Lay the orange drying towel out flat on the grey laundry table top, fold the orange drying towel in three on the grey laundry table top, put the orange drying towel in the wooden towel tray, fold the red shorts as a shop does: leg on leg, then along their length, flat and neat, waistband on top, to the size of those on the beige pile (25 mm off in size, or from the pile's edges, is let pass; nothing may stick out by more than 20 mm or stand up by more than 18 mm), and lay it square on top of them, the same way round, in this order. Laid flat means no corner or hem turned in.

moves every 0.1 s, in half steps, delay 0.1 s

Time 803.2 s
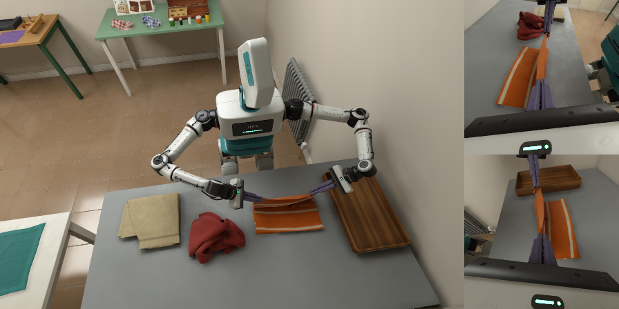C555 R524757362576565509497517402003e408722391 L585757370424564489471483594003e648714450

R492504531474478496500 L495506536476524497500
R492510533474478496500e483504515 L493510536474522496500
R494512534476478497500e483498514 L493512536474522496500
R494512534475478499500e486502512 L495512536474522496500
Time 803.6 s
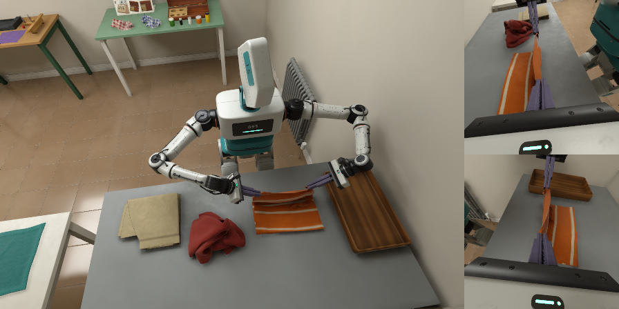C555 R522758370576564510517495402003e403723395 L583758379424564490491505599003e650714459

R492512533473478498500e485506514 L495512536476522497500
R492512533474478496500 L492510537476522497500
R492512531478480497500 L494510534476520497500
R496506520486488498500 L498506520486514498500
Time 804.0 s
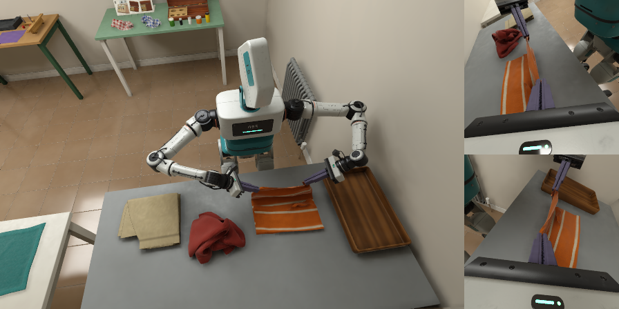C555 R521761377576564510532476408003e400725398 L582761386424564490507524597003e651715466

L500502508496506499500
hold
hold
hold
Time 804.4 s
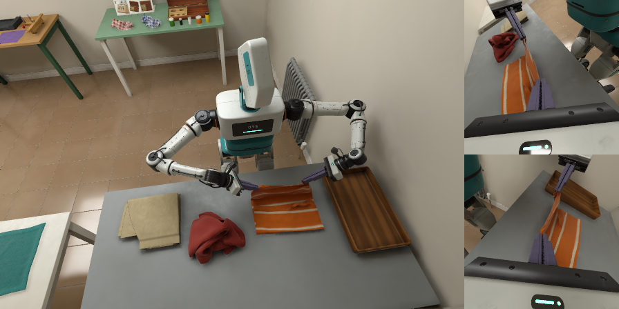C555 R521761378576564510534474409003e399725399 L581761387424564490510526596003e651715467

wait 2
R502502488511508504500 L503504484510490501500
R503506476522518505500 L505506470522480503500
R505508470526522504500 L506508466526478504500
R505506472526522504500 L504506466526478504500
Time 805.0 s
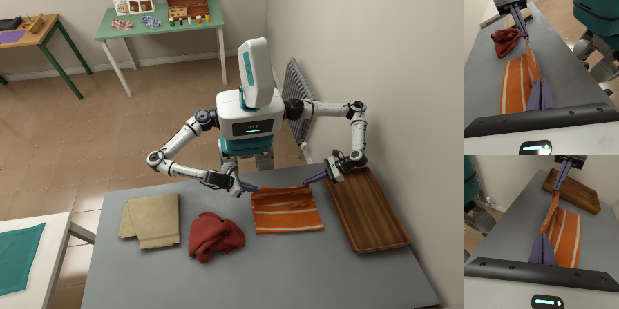C555 R521762376576564510528482406003e401725398 L582762384424564490502518598003e651715464

R503506471526522504500 L504506466524478503500e499496470
R505506472526522504500 L506508466525478501500e497494470
R505506472526522504500 L506508466527476502500e497496470
R505508472524522503500 L506508466527476502500
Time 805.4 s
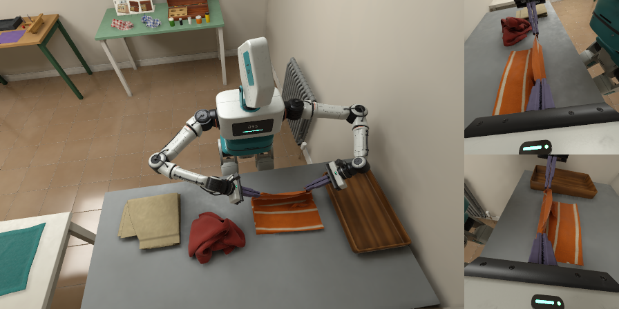C555 R522763369576564511510505401003e404725394 L583763376424564490484495599003e649715455

R505512472523522505500 L506512466525478501500
R503516471523522507500 L506516466523478499500
R505520472523522507500 L506520466523478499500
R505522472523522507500 L506520466523478499500
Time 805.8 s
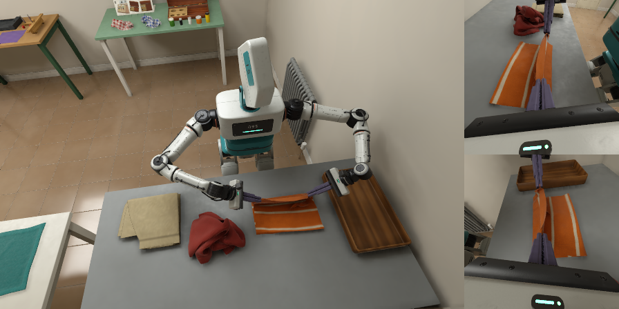C555 R523766363575565510495521402003e407725393 L584766369425565490469479593003e648715450

R505520472523522507500 L506520466524480497500
R505518472520522509500 L506520466524480497500
R505520472520522509500 L506520466524478497500
R505520472522520509500e521494486 L508520469524478497500
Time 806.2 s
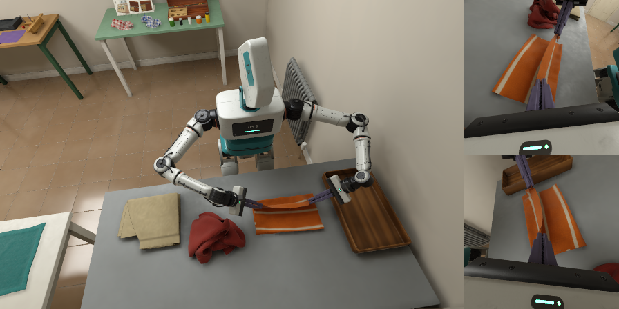C555 R524770357573568510477537410003e411725390 L585770362427568491455463581003e646715442

R505518472520522508500e521490486 L507518471522478496500
R505516472518522510500e521488486 L505516470521478494500
R504516474517522512500 L505516470519476493500
R502516473519522512500 L505516472519476493500
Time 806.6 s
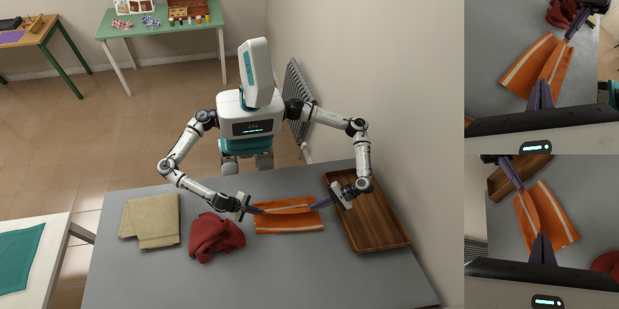C555 R526775350569572509459549423003e417723386 L587775354431572491440451563003e642715434

R504516474519522512500e514496494 L505516472519478493500e484488470
R504516474517522512500e528490486 L507516471521478492500
R505516472517522512500 L505516472521478492500
R506514475517522512500 L504516474521478494500
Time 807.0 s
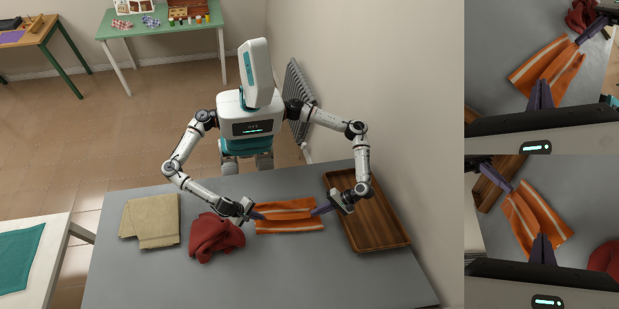C555 R526778344564577508442555439003e423721382 L588778348437577491428446543003e638713427

R505514478517524512500 L506514475519476493500
R502512480517526512500 L505512478519474493500
R502512482517528512500 L503510478519472493500
R503510482517528512500 L505510478519472493500
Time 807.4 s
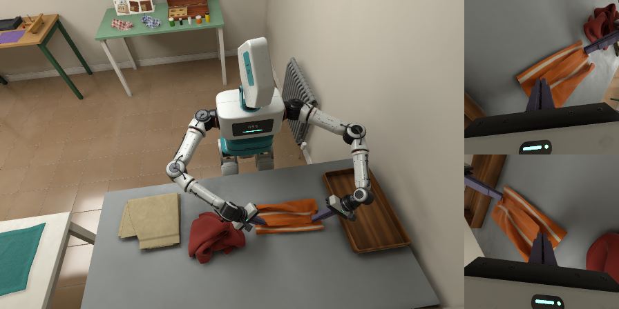C555 R527781340559580508429556457003e428720381 L589781344441580492421444524003e635712423

R504510480517528512500 L505512478521472494500
R503510482515526511500 L504510480519474493500
R501506490508516507500 L502508488512484495500
R499502496
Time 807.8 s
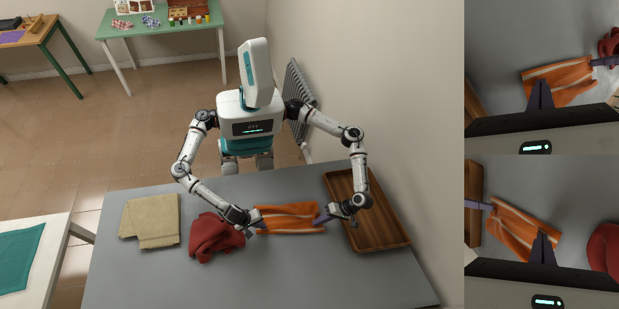C555 R528783336553585507417553482003e434718378 L590783339447584493415447496003e630711417

hold
hold
R498500499500498500506 L502500501500500500510
R496498499500500500511 L504498501
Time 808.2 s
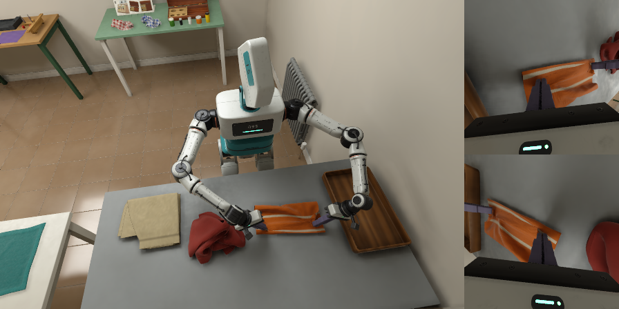C555 R528783336553585506417553482003e434718378 L590783338447585493415447495003e630711417

R494498498 L506498500
R492496498500500500518 L508496500500500500517
R492496498 L508498500
R494496498 L506498502
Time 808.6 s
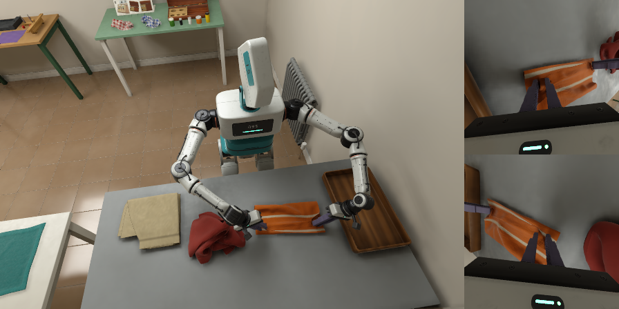C555 R526783335553585506417553482021e433718379 L591783339447585493416447495020e631711417

R488500498501500504500 L512498502500500494500
R482500498499500510500e500480500 L518498502502500488500
R478500497498500514500 L520500502502500486500
R480500498498500514500 L520502502502500488500
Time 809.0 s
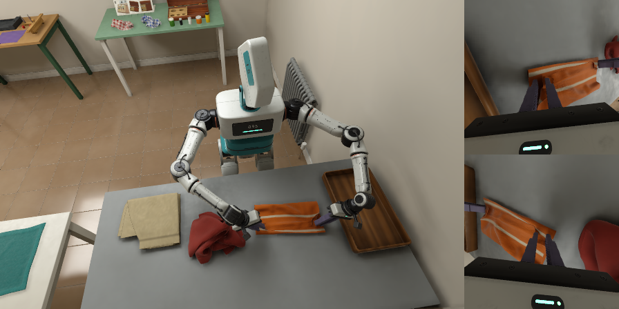C555 R523782335547588506414548482021e434715379 L595783339453588494412453495020e631709417

R480504498500500513500 L522504505502500488500
R480502498498500512500 L522502503502500486500
R478502497498500514500 L520500502502500486500
R478502497498500514500 L520500502502500488500
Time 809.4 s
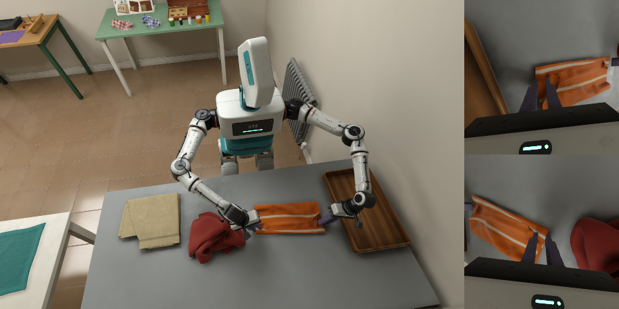C555 R518783334538592505410538481021e435712378 L599783340462592495408462494020e630707417

R480500496498500512500 L520502502502500488500
R480500498498500512500 L520502502502500486500e494486498
R480502498498500514500 L520500502500502485500e494482498
R482500498500500515506 L520498504502502488507
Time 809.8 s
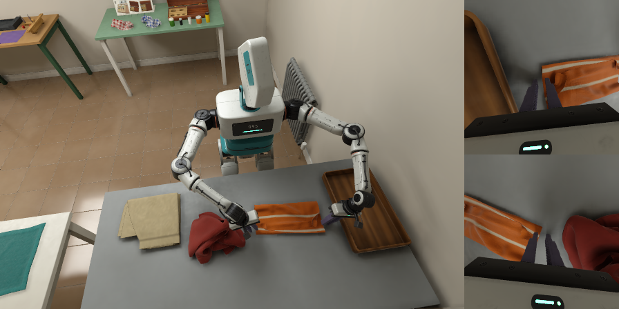C555 R514783334529596503406529481021e436710378 L604783340471596496404471494020e629704417

R489482503499500510500e509478499 L513484506501500490500
R495466509500500508513e506466502 L506468508500498492514
R499458510500500508500 L503458511500500492500
R501458511500500508507 L503458511502500492520
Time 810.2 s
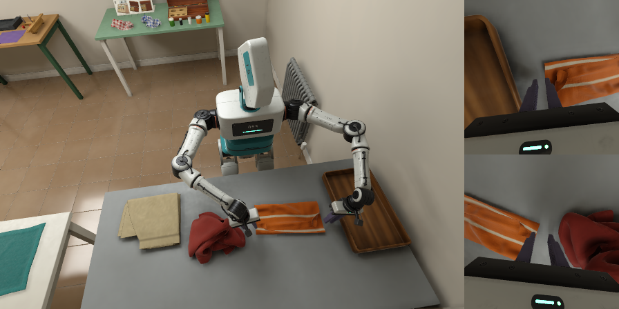C555 R512778335523597503405523481034e437706378 L606779342477597496403477494023e630701418

R501458509500500508500 L501458509502500492500
R500462508500500506500 L501460509502500494500
R500476506 L500476506501500496500
L501492503
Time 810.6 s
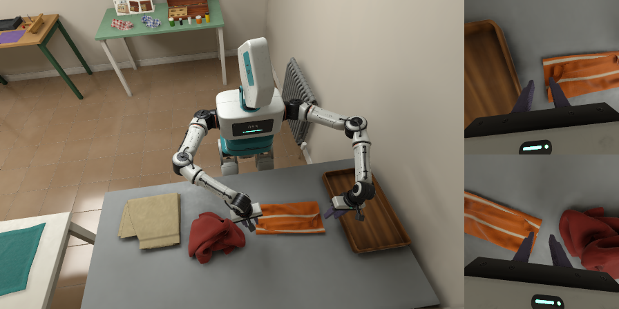C555 R512770336518598502404518481041e439700379 L606770344482598497402482493040e630696419

R500500500
hold
R506500502500498500486 L494502498500500500487
R527504508499496497500 L468504494499498502500
R550508516497492495473 L442506490500496506474e485496483
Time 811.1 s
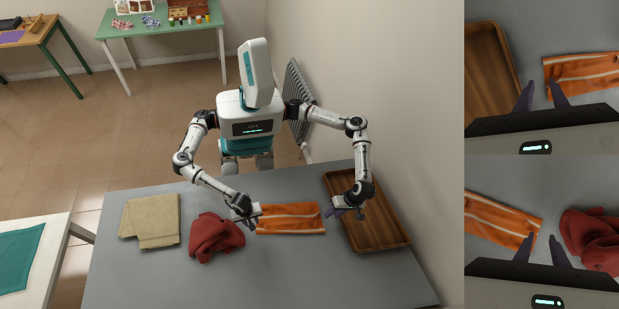C555 R513770337518598503404518480041e439700379 L606770344483598498402483493040e630696419

R561508519497492495500 L431508487500494506500e479494479
R565508520500492494460 L429508486500494506463e479500479
R563508520500490494500 L428508488500494506500e479502479
R559508519498492493500 L433508487500494506500e477502478
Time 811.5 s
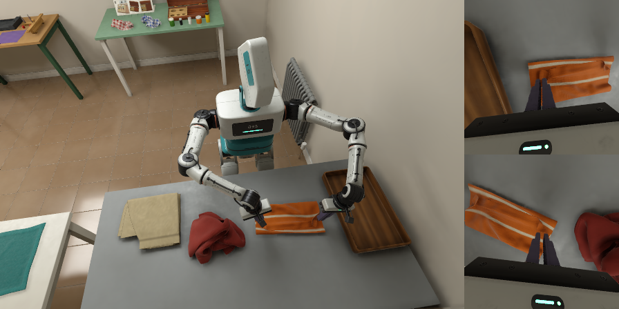C555 R525771341521598503406521475000e446701377 L592771341479598497403479489000e626695415

R544518514499496496500 L450518491
R527530508501498498500 L471530493
R522534505 L480534496
R517532505 L483532495499500502500
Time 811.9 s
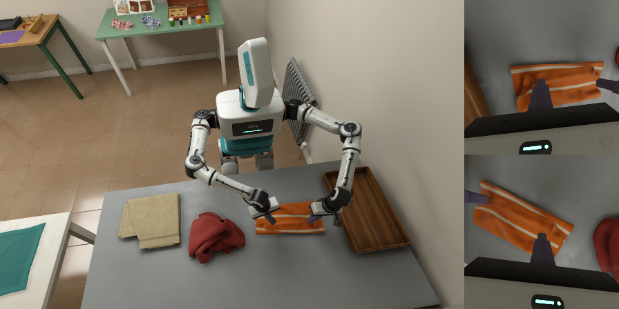C555 R535775344524597503407524471000e452704377 L581775339476597497404476487000e622697411

R510530503 L488530498
R504524501 L496524499
R500522500e500504500 L500522500
R498520499 L502520501
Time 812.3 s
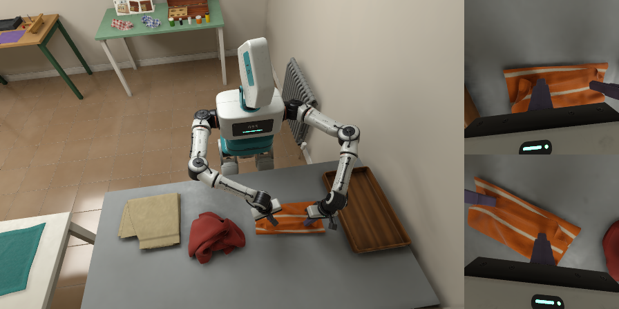C555 R537782344524597503407524471000e454708376 L578782339476597497404475487000e621700409

R493512496 L510514501
R484504491 L520506502
R481500488 L525500501
R481500488 L523498501
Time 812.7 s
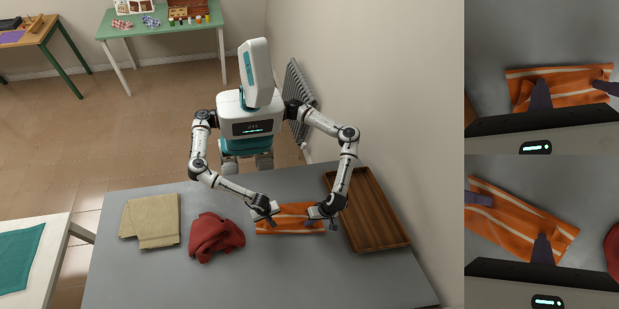C555 R535785343524597503408524471000e453709376 L581785339476597497404475487000e622702410

R481500488 L523500501
R481500488 L523500501
R481500488 L523500501
R481500488 L523500501e505496506
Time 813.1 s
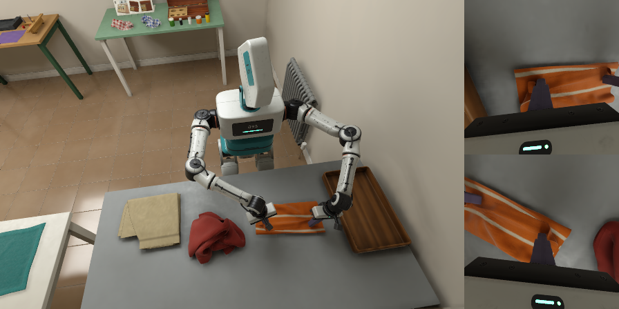C555 R531785341524597503408524471000e451709376 L586785339476597497404475487000e624702411

R481500488 L522500503
R481500488 L522498503
R483500488 L522500503
R481502488 L523502501
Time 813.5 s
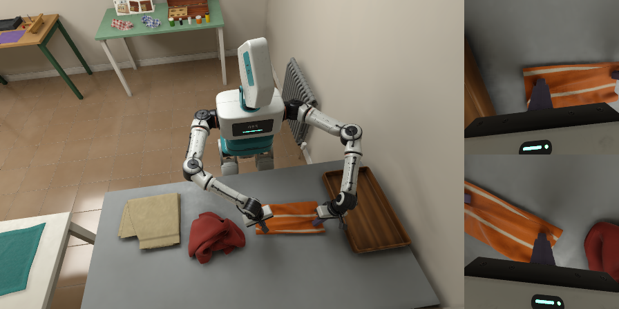C555 R527785338524597503408524471000e447710376 L591785340476597497404475487000e626702413

R480502490 L523502501
R480500490 L523500501
R483500488 L522500503
R481500488e491494501 L522500503
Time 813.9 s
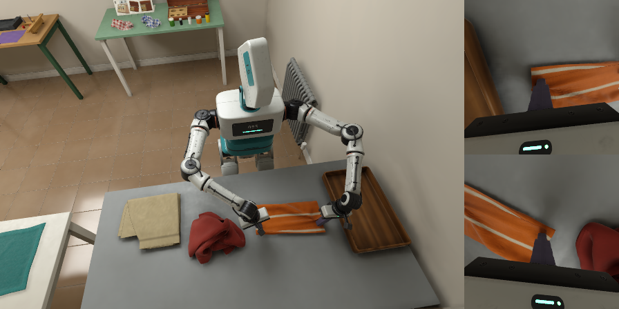C555 R523785336524597503408524471000e446710376 L596785340476597497404475487000e627703414

R481500488 L523500501
R481500488 L525500501
R481502488 L523500501
R481500488 L523500501
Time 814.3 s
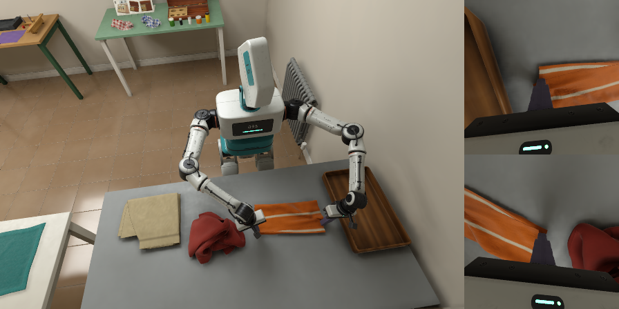C555 R519785333524597503408524471000e444710377 L601785340476597497404475487000e628704415

R481500488 L522500503
R482496490500500500510 L522498503500500500510
R490480499 L513482504
R498462508500500500520 L504464508500500500520e505476512
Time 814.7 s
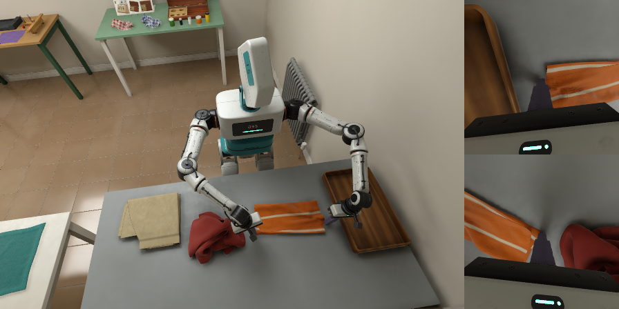C555 R514784330524597503408524471000e441709377 L606784341475597497404475487000e630704417

R500454515 L501452511
R500454515500500500512 L501452511501500498518
R500454513e494468505 L501454511
R501458511e494468506 L501458511
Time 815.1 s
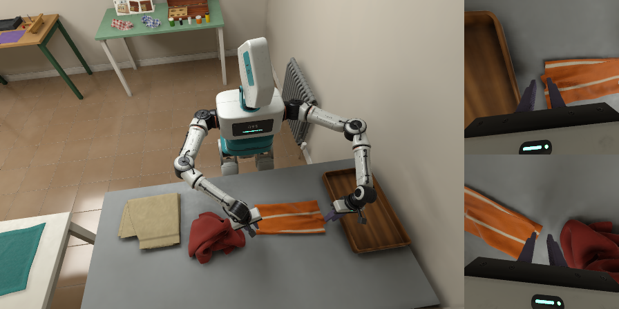C555 R514774333524597503408524471031e439704378 L606774343476597496404476487030e631698420

R500474508e497488501 L501474504
Re497498501 L499492502
hold
hold
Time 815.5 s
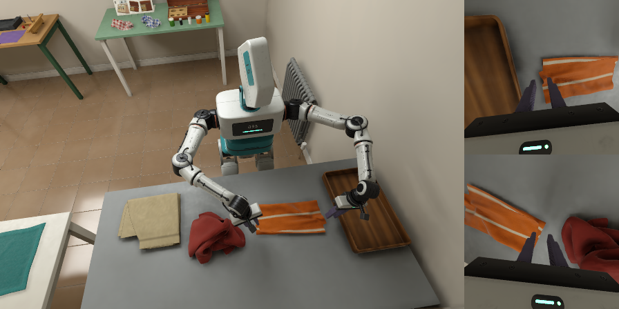C555 R514770334524597503408524471031e438702378 L606770344476597497404476487030e631697421

R506498506497500501500 L500500500498516499503
R511500512496500505503 L498500499497532497505
R512500514496500505500 L498502499495538494500
R512500514494500505505 L500502500495538494503
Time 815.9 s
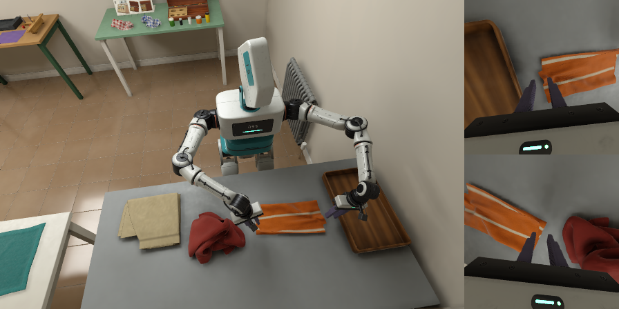C555 R516770336522597502407522470031e439701378 L606770344477597499403477502035e630697419

R512500514494500505500 L500500500497536495500
R513500512496500505500 L498500499497536495503
R513500512496502505500 L498500499495536494500e490494491
R512500514496502505504 L500500500495538494500
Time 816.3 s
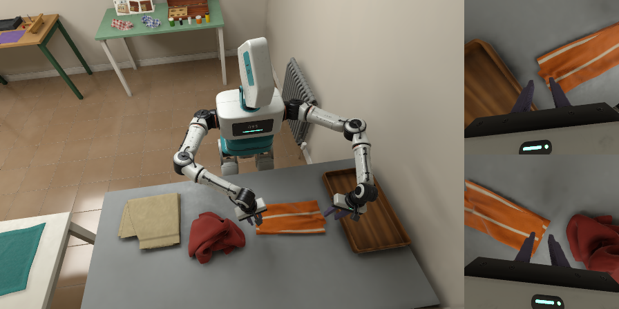C555 R518770339519598498406517470036e441699378 L606770344481598502406481530041e628697417

R512500516497500503500 L498498499495538494500
R512500514497500503500 L500500500495536494505
R513500512494500505500 L500502500497536495500
R513500512494500505503 L500500500497536495503
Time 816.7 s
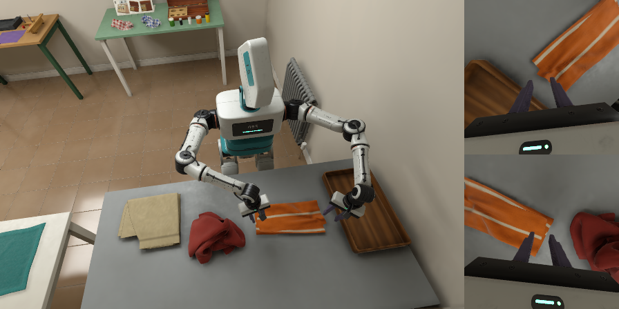C555 R521770342516599495406513470040e443697379 L606770344486599503418487556046e627698416

R512500514496500505500 L498500499495536494500
R512500514496500505500 L498500499495538494503e496492499
R512500514496500505500 L498500499495538494500
R512500514496500505504 L498500499495536494500
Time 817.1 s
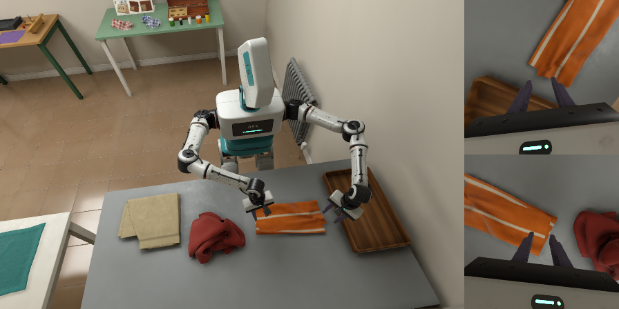C555 R524770345512599491405509470043e447695379 L606770344491600504437492577052e626697415

R512500514496500505500 L500500500497536497500
R512500514495500503500 L500500500497536497505
R512500514495500503500 L500500500495536494500
R512500514496502505504 L498500499495536494503
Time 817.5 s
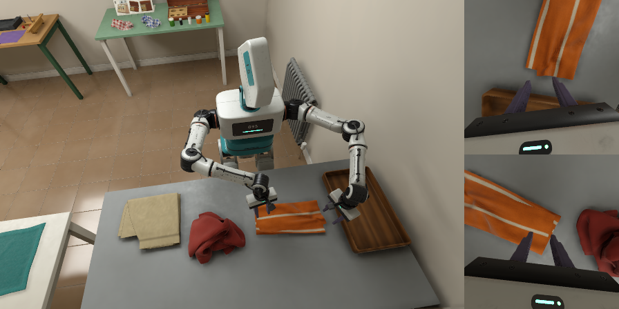C555 R526770348509599488405505469047e449694379 L605770344495600503457495590057e626697415

R512500514496502505500 L498498499495536494500e499492502
R515500513497500503500 L497500501497536495500
R519500512496498501500 L496500501498538499500
R526502510496498501500 L493504502501536503503
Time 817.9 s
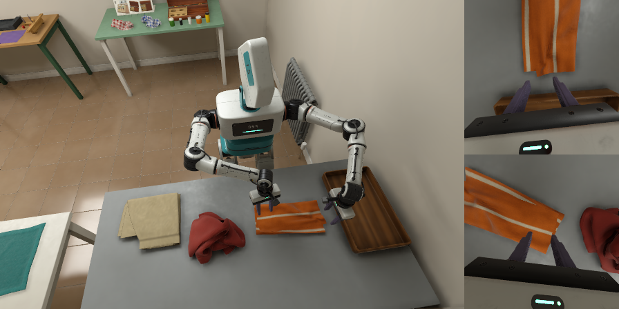C555 R529770351506599485405501470051e453692379 L605770344499600501484499599060e626696415

R531502510496498499500 L491504501503536505500
R531502508496498499500e524494503 L489502501503536505500
R529502509496498499500e524494503 L491502503503536503500
R529502509496498499500e522496503 L491502503503536503503
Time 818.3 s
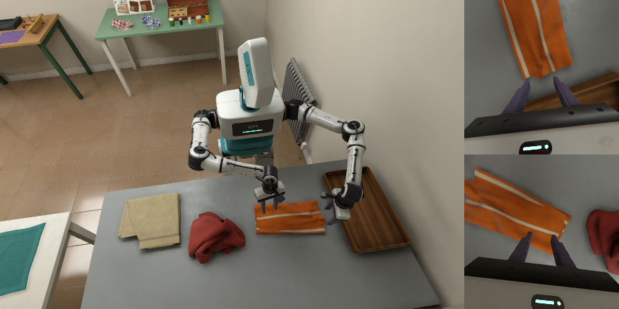C555 R536770353506598482405500468051e460691380 L603770344497600503516498599063e626698414

R529502509497498497500 L489502501503536505500
R531502510497498497500 L491502501503536505500
R531502510496498499500 L491502503503536505500
R531504510496496499500 L491502503503536505503e492498493
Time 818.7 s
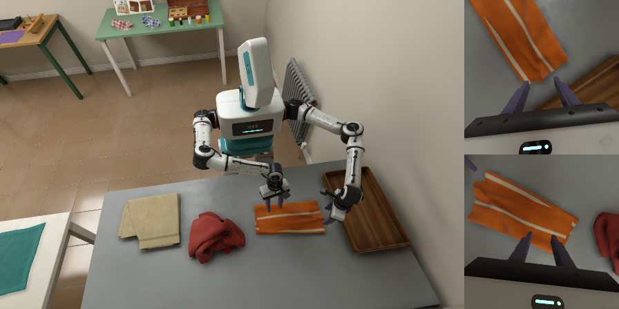C555 R542771355508598479406501467051e465692380 L601771345495600506542497591066e624699413

R529502509496496499500 L491504501503536503500
R529502509496498499500 L491502501501536503500
R529502507496498499500 L491504503503536505500
R531502510496498499500 L491502503503536505503
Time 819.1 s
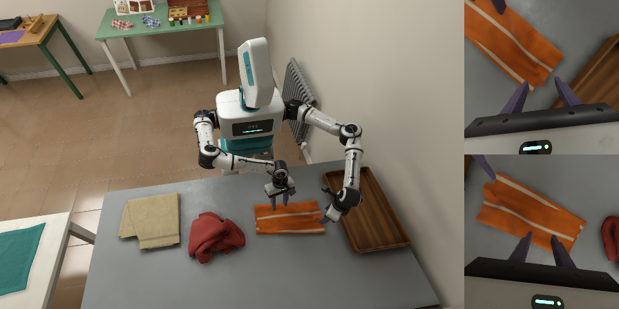C555 R548771357509597477406500465051e469692381 L599771345494599509563497578069e623699411

R531502510497498497500 L489502501503536505500
R531502510495498496500 L491502501503536503500
R529502509494498498500 L491502501503536503500
R529502509496498499500e524494510 L491502501501536504503
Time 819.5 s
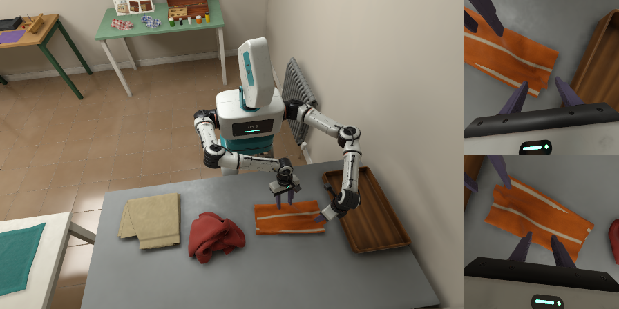C555 R555772359511596474407501464051e474693382 L597772346494599513582498557072e621701409

R531502510496498499500 L491502503503536505500
R529502509496498499500 L491502503503532503500e488498492
R517502505 L494502500501520503500
hold
